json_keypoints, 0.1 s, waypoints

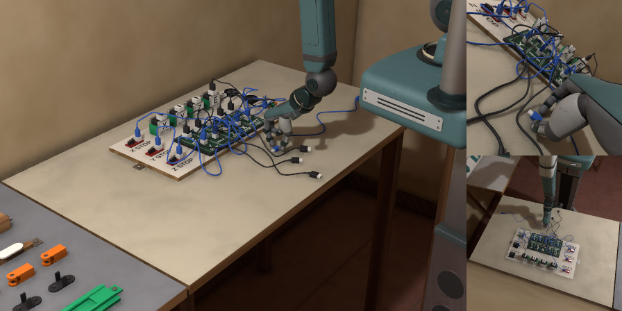R 481 74 17, 0 1 -100, 99 12 1, 7, tips 15 31 124, 15 63 125, 6 44 73. Base. Camera -654 1175 867, 67 -56 -49, -64 -76 -1
{"arm": {"points": [480.9, 72.4, 137.3, 468.0, 72.1, 17.2, 494.6, 75.4, 17.4], "thumb": [15.3, 31.2, 123.7], "index": [15.5, 62.5, 124.6], "middle": [6.5, 43.6, 73.4]}, "base": [0.0, 0.0, 0.000]}

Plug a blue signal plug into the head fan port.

{"arm": {"points": [480.7, 71.9, 134.2, 466.2, 71.7, 14.1, 496.2, 75.4, 14.3], "thumb": [15.4, 29.5, 124.1], "index": [15.3, 63.8, 124.8], "middle": [6.4, 43.6, 73.8]}, "base": [0.0, 0.0, -0.001]}
